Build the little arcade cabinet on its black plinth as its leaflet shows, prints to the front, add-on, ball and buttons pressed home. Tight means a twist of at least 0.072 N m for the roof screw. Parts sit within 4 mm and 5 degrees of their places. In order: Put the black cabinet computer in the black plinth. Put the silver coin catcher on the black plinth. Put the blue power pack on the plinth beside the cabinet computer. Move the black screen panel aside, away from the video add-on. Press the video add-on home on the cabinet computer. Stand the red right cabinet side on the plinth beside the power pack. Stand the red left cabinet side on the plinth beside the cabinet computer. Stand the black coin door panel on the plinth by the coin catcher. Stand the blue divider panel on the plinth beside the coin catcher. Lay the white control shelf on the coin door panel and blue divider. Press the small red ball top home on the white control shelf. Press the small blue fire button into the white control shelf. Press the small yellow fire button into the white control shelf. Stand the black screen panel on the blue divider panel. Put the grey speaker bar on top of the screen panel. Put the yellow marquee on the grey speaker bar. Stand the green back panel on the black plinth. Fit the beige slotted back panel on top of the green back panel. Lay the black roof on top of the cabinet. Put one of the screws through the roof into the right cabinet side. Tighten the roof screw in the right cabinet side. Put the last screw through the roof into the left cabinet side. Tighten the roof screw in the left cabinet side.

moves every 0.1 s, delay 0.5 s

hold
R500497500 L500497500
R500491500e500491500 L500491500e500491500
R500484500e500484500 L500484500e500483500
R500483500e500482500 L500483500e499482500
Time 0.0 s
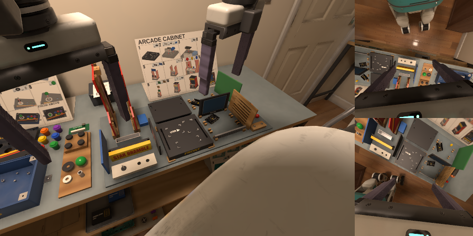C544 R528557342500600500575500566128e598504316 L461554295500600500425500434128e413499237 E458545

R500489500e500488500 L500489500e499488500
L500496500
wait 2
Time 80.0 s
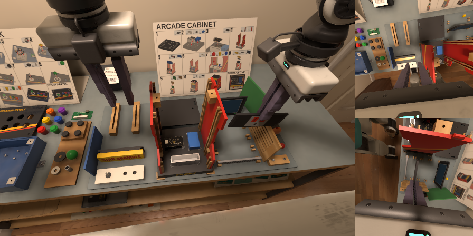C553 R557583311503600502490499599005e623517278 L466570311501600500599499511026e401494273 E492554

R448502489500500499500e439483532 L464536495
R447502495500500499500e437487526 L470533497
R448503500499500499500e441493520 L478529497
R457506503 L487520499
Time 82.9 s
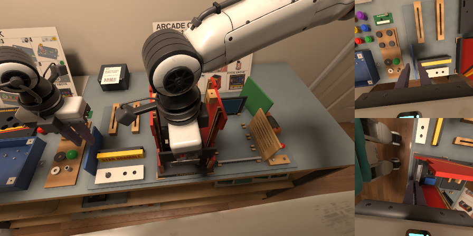C553 R507594293514599502490500599005e568507308 L430609307500600501599500511026e378514260 E492554

R500514500 L501523501499500500500e500518507
R500523500 L501520500e499518505
R500530500 L500511500
R500531500e495514505 L500504500
R500528500e495512504
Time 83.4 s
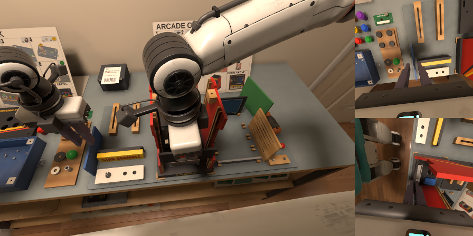C553 R507595293514599502490500599005e568508309 L430609307500600501599500511026e378514260 E492554

R500519500
R500510500
hold
hold
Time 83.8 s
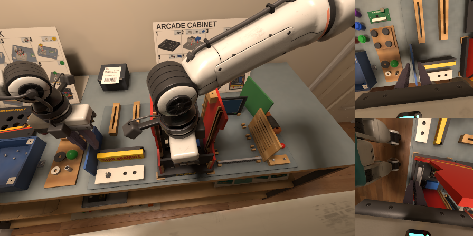C553 R508607293515599502490500599005e566513310 L430617307500600500599500511026e378519262 E492554

L500500501500500500474
hold
L500500500
hold
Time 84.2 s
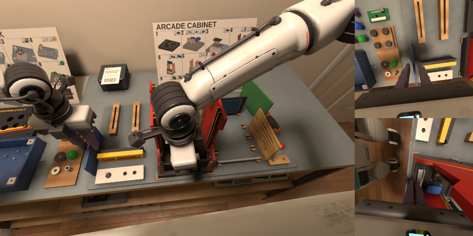C553 R507614293514599502490500599005e564517311 L430617307500600500599500511026e378520262 E492554

hold
hold
hold
hold
R500501500500500500510
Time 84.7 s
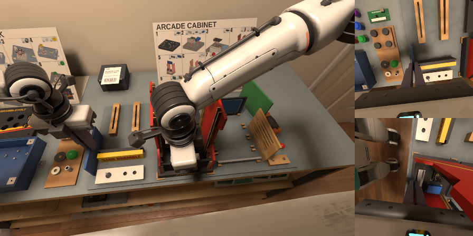C553 R507614293514599502490499599005e564517311 L430617307500600500599500511005e378520262 E492554

R500501500500500500508
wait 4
R500488500 L500488500
R500467500 L501465500
R501452500 L506450500500503500500
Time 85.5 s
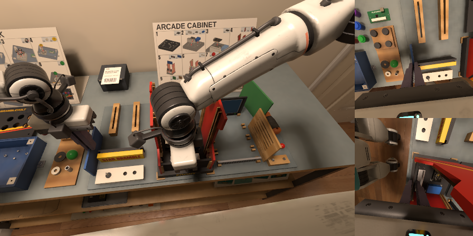C553 R507614293514599502490500599013e564517311 L430617307500600500599500511005e378520262 E492554

R503448500e514471490 L513449499500508500500
R507449501e517473489 L520453499500513501500
R511450502499500501500e523476487 L527455499499517501500
R514451503 L531455499499518500500
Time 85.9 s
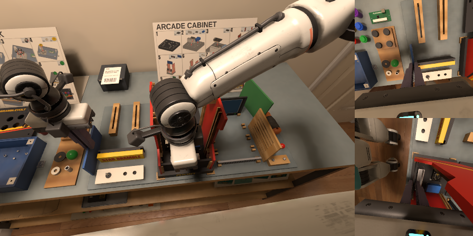C553 R508610293514599502490500599013e565516311 L430613307500600500599500511005e378519261 E492554

R516451504499500501500 L532455499500518500500
R519454505500500501500 L531456499500519500500e520477510
R524462506500500502500 L531456499499519499500e522477509
R533474508499500502500 L531456498499518499500
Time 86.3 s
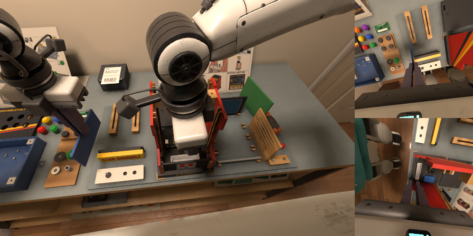C553 R509587293514599502490499599013e571505307 L437591307499600501600501496005e379510260 E492554

R542488511499500503500 L531456498500518500500
R545503512499500504500e551519478 L532457499500519500500
R544518511500500503500e548524477 L533459499500519500500
R542526510500500503500e543529475 L537469499500522500500
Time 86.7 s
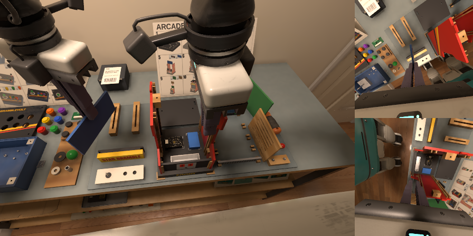C553 R517567295511599502489499599013e583497301 L451571306499600500595501468005e387501265 E492554

R540529510499500503500 L545486498500528500500
R540529510500500503519 L552499498500531500500
R541529511500500503500 L555503498500532499500
R541529510500500503500 L551503498500530499500
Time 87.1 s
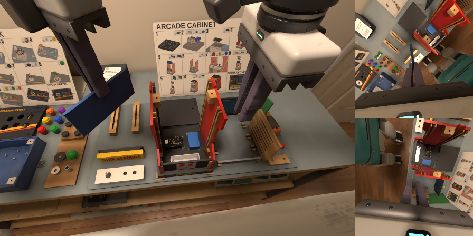C553 R535564300504600501489500599013e604502292 L465551306500600500582500442005e398492269 E492554

R541529510500500503500 L544503498500526499500
R540529510500500503500 L535503499500521499500
R540529510500500503500 L523502499500514499500
R538531510500500503500 L513501500500508499500e511498500
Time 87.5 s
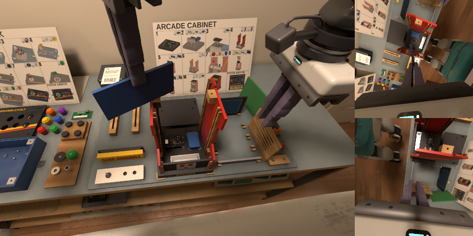C553 R553576304499600500489500599013e622515279 L485546305499600500550500413005e414488276 E492554

R534534509500500503500 L505500500e504497499
R530538508
R526543507501500502500
R522542506
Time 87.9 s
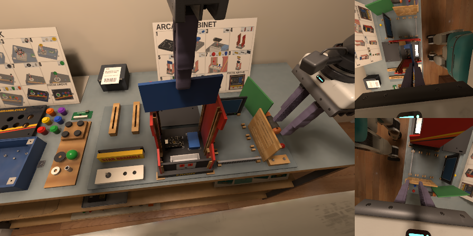C553 R571590309493600499489500599032e632527263 L503547304499600499515499401005e431490283 E492554

R520537505500501501500
R515528504500500501500
R510519503501500501500
R505511502
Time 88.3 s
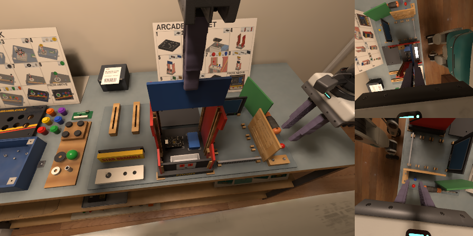C553 R586606313489599498489500599032e636532253 L506547304500600500510500401005e434490283 E492554

hold
hold
hold
hold
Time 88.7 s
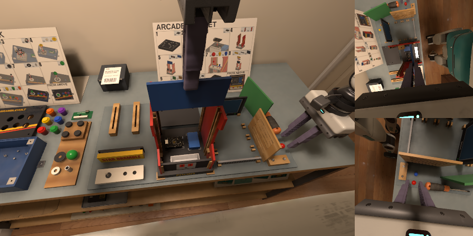C553 R594621315486599498489500599032e636533252 L505547304500600499511499401005e434490283 E492554

hold
hold
hold
hold
L500503500501500501500
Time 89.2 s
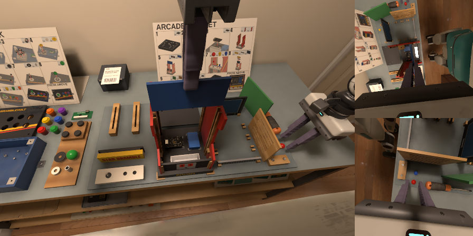C553 R594623315486599499489500599032e636534252 L505547304500600499511499401005e434490283 E492554

L500506500
L500508500
L500509500
L500508500
L500507500
L500504500
hold
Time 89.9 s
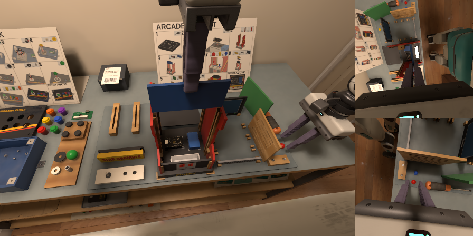C553 R594623315486599499489500599032e636534252 L506549304499600500511500401005e434490284 E492554

hold
L500517500
L500533500
L500539501
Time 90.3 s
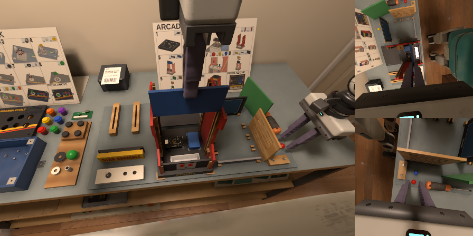C553 R594623315486599499489500599032e636534252 L506552304499600500510500401005e434492284 E492554

L500538501
L500538500
L500538500
L500538501
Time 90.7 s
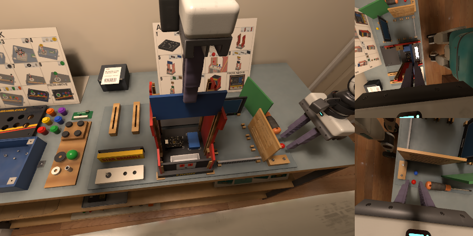C553 R594623315486599499489499599032e636534252 L506558304499600500511500401005e433493285 E492554

L500537501
L500537500
L500538500e503515505
L500538501
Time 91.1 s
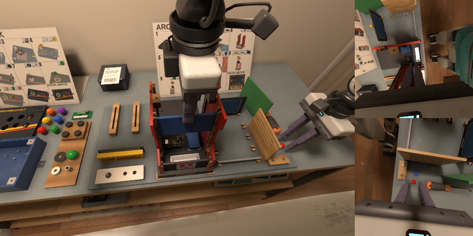C553 R594623315486599499489500599032e636534252 L506575304499600500511500401005e433500289 E492554

L499537501
L499533501
L500527501
L500518501
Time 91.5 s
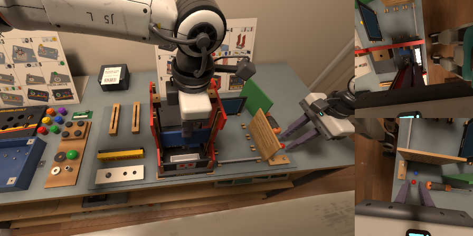C553 R594623315486599499489500599032e636534252 L506592304499600500511500401005e433508292 E492554

L500510501
hold
hold
hold
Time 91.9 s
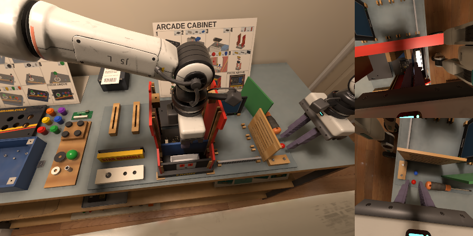C553 R594622315486599499489500599032e636534252 L505607304499600500511500401005e435516294 E492554

L500502501500500500510
L500502501500500500508
hold
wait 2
L500499499
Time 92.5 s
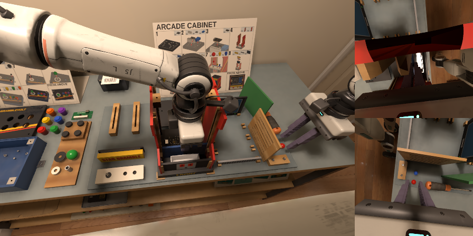C553 R594622315486599499489499599032e636534252 L506610304499600500511500401005e436518295 E492554

L500487499
L499465499
L496456490
L491461476500500501500
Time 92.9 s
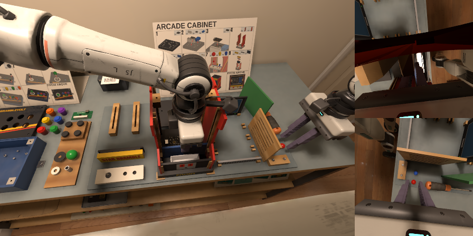C553 R594622315486599499489500599032e636534251 L505611304499600500511500401013e436519295 E492554

L485472464500500502500
L480482456499500502500e485478490
L474489454499500503512
L468494455499500503500
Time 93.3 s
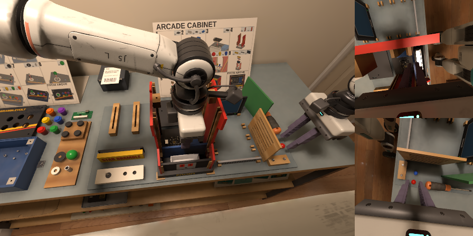C553 R594622315486599499489500599032e636534251 L505601303500600500511500401013e434515294 E492554

L462504463499500503500
R500500500 L457517474498500504500
L454525487498500504500
L453527498499500503500
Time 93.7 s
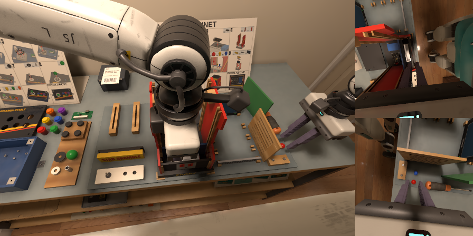C553 R594622315486599499489500599032e636534251 L498590287497600501510501401013e428505290 E492554

L453525507499500503500e462512486
L453523515499500503500
L454521523500500503500
L456519528500500503500
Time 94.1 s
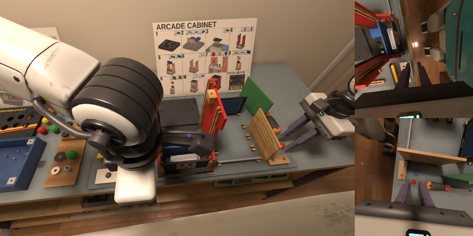C553 R594622315486599499489500599032e636534252 L481594273493600500510501401025e417502286 E492554

L464519526500500503500
L476521518
L487520511
L493514507501500501500
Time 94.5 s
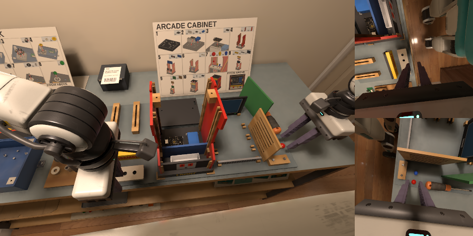C553 R595622315486599499489500599032e636534251 L460605277489599499510500401025e400508280 E492554

L496508504
hold
hold
hold
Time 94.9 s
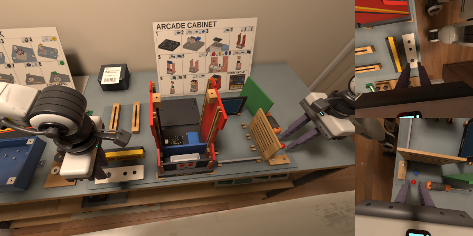C553 R595622315486599499489499599032e636534251 L446614287487599498510500401025e389514273 E492554

hold
L500514500e504504505
L501526500
L501523500
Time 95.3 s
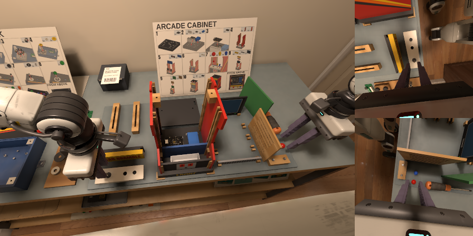C553 R595622315486599499489500599032e636534251 L445617288486599499510500401025e389517274 E492554

L500514499
L500506500
hold
hold
L500500500500500500475
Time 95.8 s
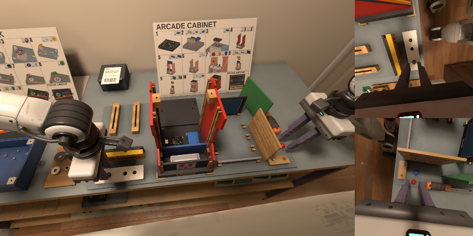C553 R594622315486599499489499599032e636534251 L445623288486599499510500401025e390519276 E492554

hold
hold
hold
hold
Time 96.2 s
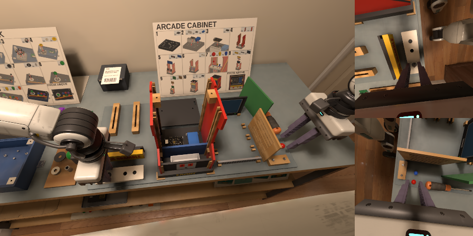C553 R594622315486599499489500599032e636534251 L445626288486599499510500401025e391521277 E492554

hold
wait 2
L508484494
L517468487
L525465481
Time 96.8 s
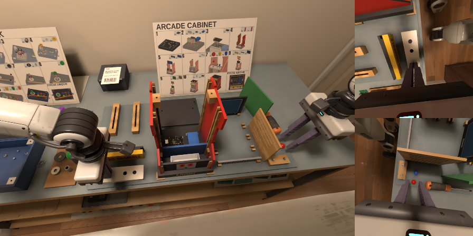C553 R595622315486599499489500599032e636534251 L445626288486599499510500401004e391522277 E492554

L531470478
L535472480e528480515
L536471483
L537470489
L539470494
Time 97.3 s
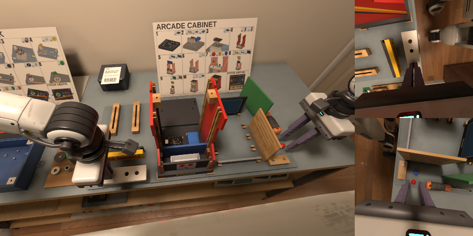C553 R595622315486599499489500599032e636534251 L450617284486599500510501401004e392518277 E492554

L541474500
L542479507
L543487515
L541494521
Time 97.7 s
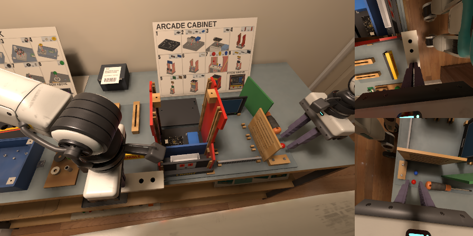C553 R594622315486599499489500599032e636534251 L465604276485599499510501401004e404509283 E492554

L532502520
L522506515
L513507510
L508505507
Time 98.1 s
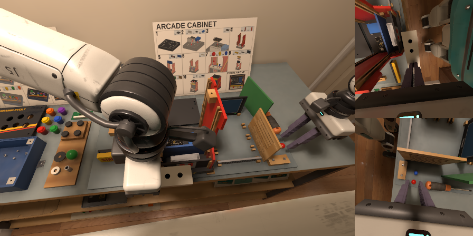C553 R594622315486599499489500599032e636534251 L483593278485599499510500401004e420504288 E492554

L504502504
hold
hold
hold
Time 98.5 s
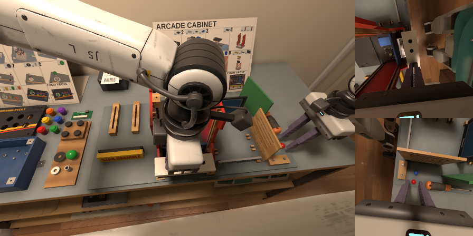C553 R594622315486599499489500599032e636534251 L496594285485599498510500401004e433506291 E492554

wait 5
R501514500 L500500509e499498500
R502526500499500500500 L499500518500499499500e497500500
R501523500 L499500519
R500513500 L499501515
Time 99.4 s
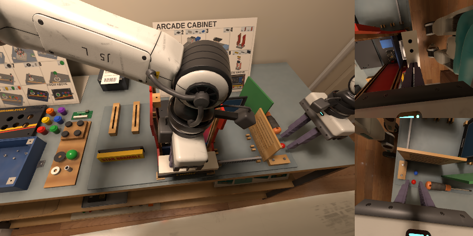C553 R595622315486599499489500599032e636534251 L498595286486599499510500401004e435507292 E492554

L499503509500499500500
R500501500 L500507505
L500510502
L500512501
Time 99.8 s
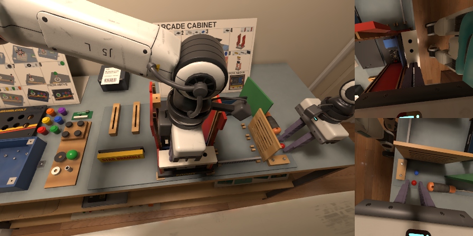C553 R595630315486599498489501599032e636534254 L497596291486599499511500401004e435507292 E492554

L500513500
L500513500
L500512500
L500511500
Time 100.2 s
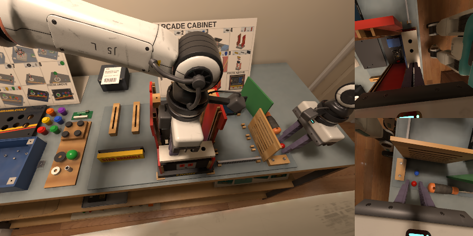C553 R595632315486599498489500599032e635534255 L497598295486599498512500401004e434509292 E492554

L501508500
L501506500
L500504500
hold
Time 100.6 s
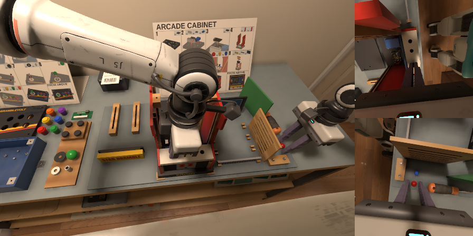C553 R595632315486599498489500599032e635534255 L497604295486599498512500401004e435512293 E492554

R500500500500500500468
hold
hold
hold
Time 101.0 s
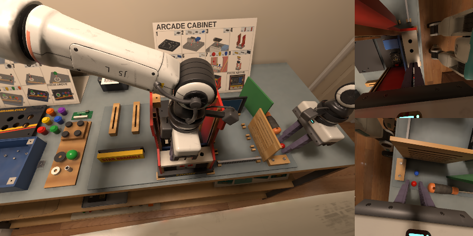C553 R595632315486599498489500599032e635534255 L497607295487599498512500401004e436514294 E492554

hold
hold
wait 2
L499502500500500500510
L499502500500500500508
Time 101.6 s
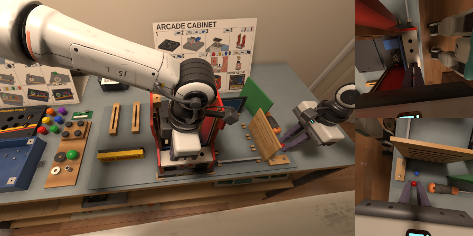C553 R595632315486599498489500599019e635534255 L497607295487599498512500401004e436514294 E492554

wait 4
R498488500 L500488500
R494466499 L499468499
R488451497 L494462492
R481449495 L487470480500501499500
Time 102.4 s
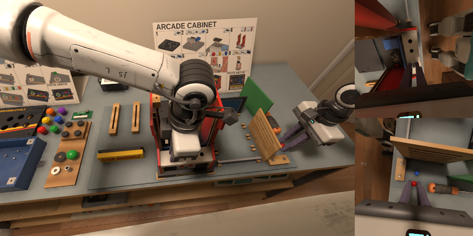C553 R595632315486599498489500599018e635534255 L497607295486599498512500401012e436515294 E492554

R477451495 L479482471
R475452495 L472491465500500499500
R472455495 L467497464500500498500e467489487
R466459493 L463500467499500498500
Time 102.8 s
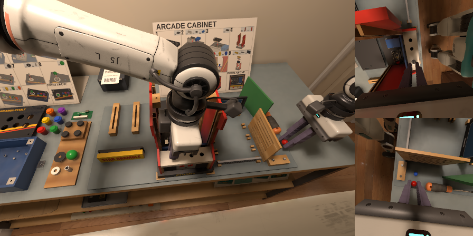C553 R593622315486599499489500599018e636534252 L497599294487599499512500401012e434511293 E492554

R460464492 L459503478499500498500
R457468491e490484527 L456507495499500497500
R455469491e488477529 L455509510499500497500
R455469491e484478532 L455509518500500498500
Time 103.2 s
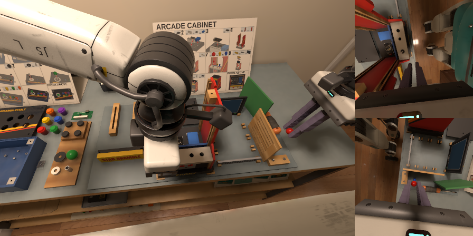C553 R583600313486599499490500599018e636532252 L487592281489599500511501401012e424505289 E492554

R456469491e481477532 L457508524500500499500
R456470491e478475532 L461507529500500499500
R455470491 L466507535500500498500
R455470491 L474507541
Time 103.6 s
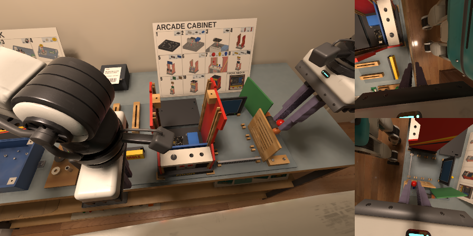C553 R565585309487599499489500599018e633528261 L468594275494600499511500401012e403505281 E492554

R454473491 L482506543501500499500
R452480491e463473525 L488504540501501499500
R453496490e463479523 L492503532
R457516491e466490522 L496502521501500500500
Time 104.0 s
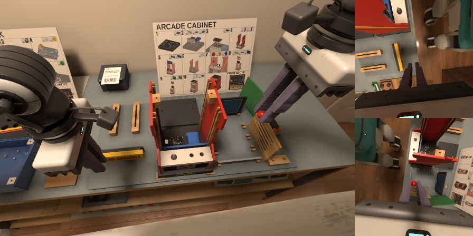C553 R546571305487599499489500599018e625517276 L450597286498600499511499401012e384512267 E492554

R463532493 L498501513
R468542494
R471546494
R472548494
